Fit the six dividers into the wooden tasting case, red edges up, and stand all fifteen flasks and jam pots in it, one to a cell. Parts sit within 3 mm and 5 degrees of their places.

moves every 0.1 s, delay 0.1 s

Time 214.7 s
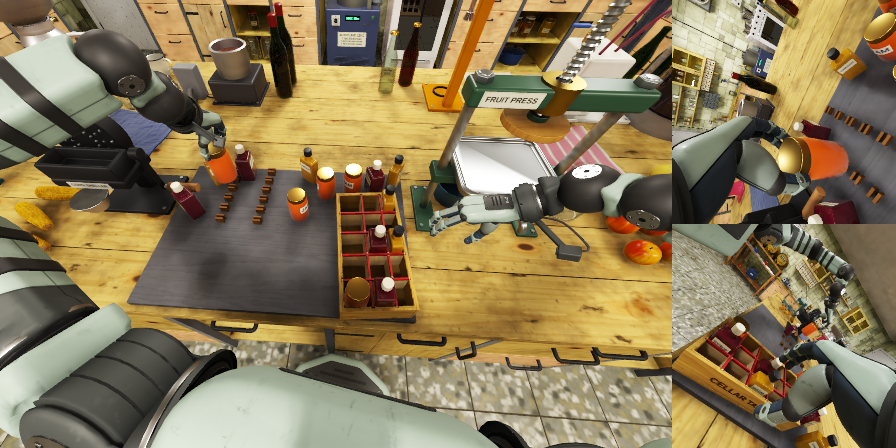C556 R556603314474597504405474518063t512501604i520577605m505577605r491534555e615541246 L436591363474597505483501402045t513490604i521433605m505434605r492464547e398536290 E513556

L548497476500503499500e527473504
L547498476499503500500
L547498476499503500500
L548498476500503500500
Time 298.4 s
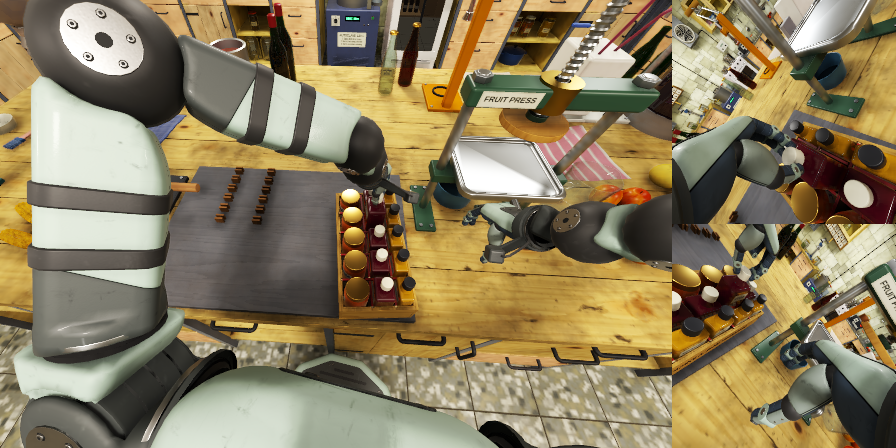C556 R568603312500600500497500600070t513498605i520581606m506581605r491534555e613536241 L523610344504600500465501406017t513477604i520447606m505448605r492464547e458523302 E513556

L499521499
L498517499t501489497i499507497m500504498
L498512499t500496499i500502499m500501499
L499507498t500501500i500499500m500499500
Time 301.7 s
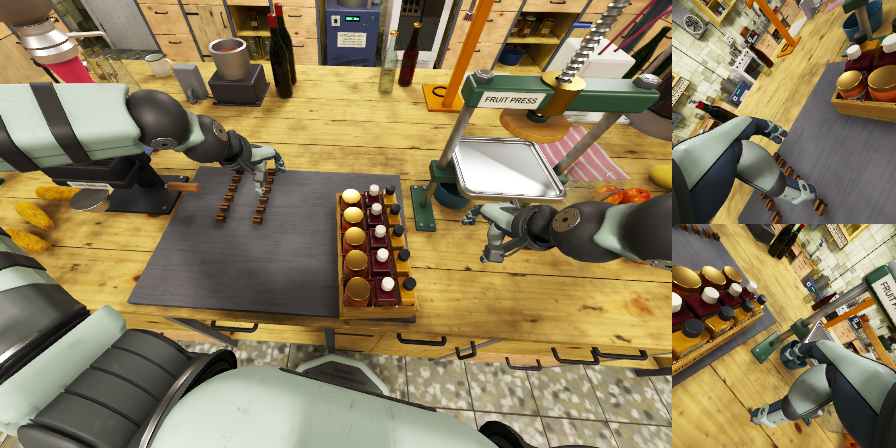C556 R568603312500600500498500600070t513498605i520581606m506581605r491534555e613536241 L461602352505600500464501407070t512502604i520419605m505419605r492466555e401529287 E513556

hold
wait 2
L501500498
hold
L500499499
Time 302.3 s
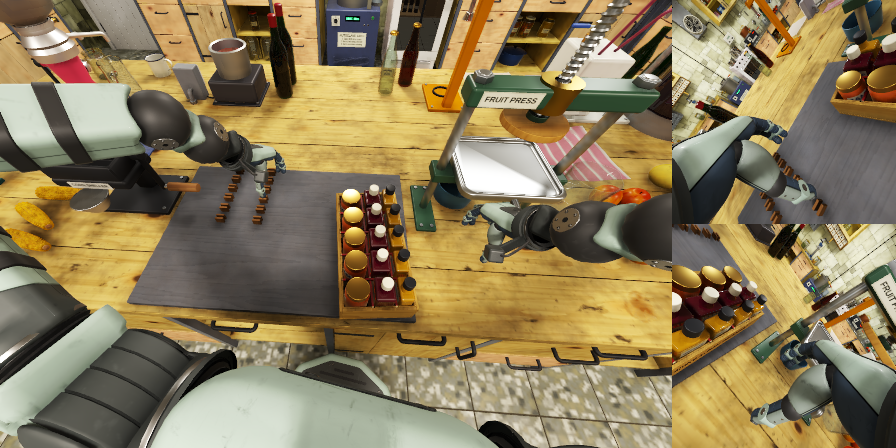C556 R568603312500600500497500600070t513498605i520581606m506581605r491534555e613536241 L462603351504600500464501407070t512502604i520419605m505419605r492466555e401529287 E513556

hold
hold
hold
hold
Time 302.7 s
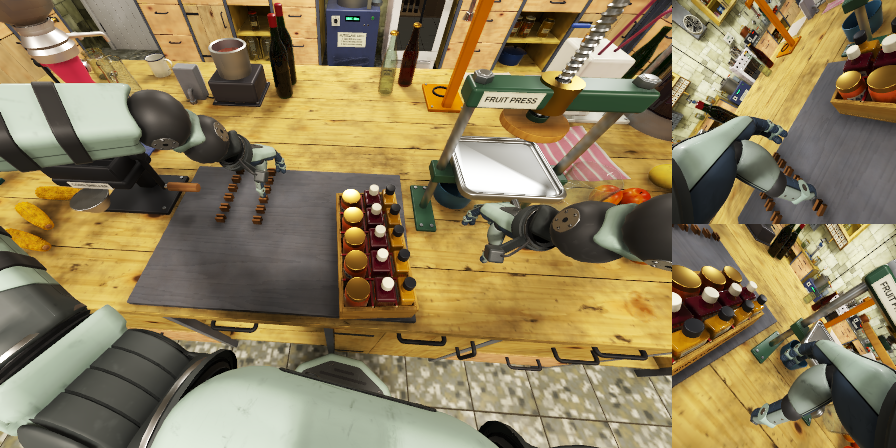C556 R568603312500600500497500600070t513498605i520581606m506581605r491534555e614536241 L462603352504600500464501407070t512502604i520419605m505419605r492466555e402529287 E513556

hold
hold
hold
hold
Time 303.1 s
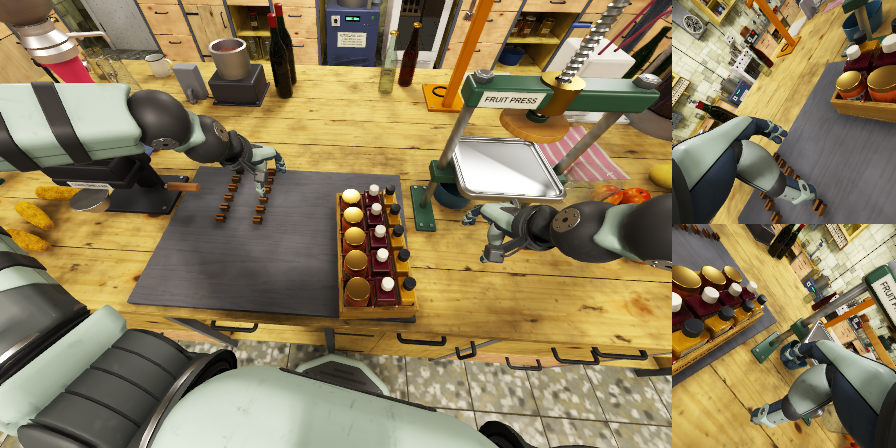C556 R568603312500600500497500600070t513498605i520581606m506581605r491534555e614536241 L462602352504600500464501407070t512502604i520419605m505419605r492466555e401529287 E513556

done
